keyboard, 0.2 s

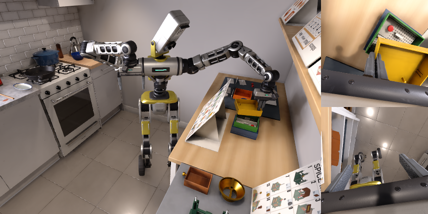R -151 448 913, 0 100 0, -100 0 -7, 110. L 594 597 931, 0 100 0, -98 0 18, 2. Base. Camera 1632, 0 53 85, 100 0 0

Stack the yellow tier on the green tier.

L> a17 f10 s31 e12 x2
